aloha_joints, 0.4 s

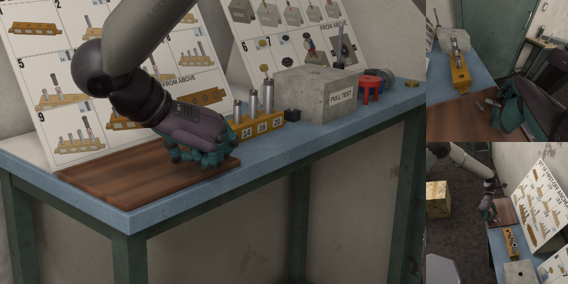R joints -2 52 4 84 142 -82 3, 515 -107 13, 13 -41 -90, -87 -48 9, 11, tips 17 28 106, 17 66 108, 6 43 74, -10 40 66, -21 39 59. Torso joints 646. Camera 87 649 364, 45 -82 -34, -88 -48 0
[-0.038, 0.911, 0.064, 1.464, 2.474, -1.435, 0.048, 0.12, 0.017, 0.028, 0.106, 0.017, 0.066, 0.108, 0.006, 0.043, 0.074, -0.010, 0.040, 0.066, -0.021, 0.039, 0.059, 0.646]

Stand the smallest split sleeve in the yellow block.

[-0.039, 0.933, 0.065, 1.461, 2.471, -1.419, 0.062, 0.11, 0.017, 0.028, 0.107, 0.017, 0.065, 0.108, 0.006, 0.043, 0.074, -0.010, 0.040, 0.066, -0.021, 0.039, 0.059, 0.646]
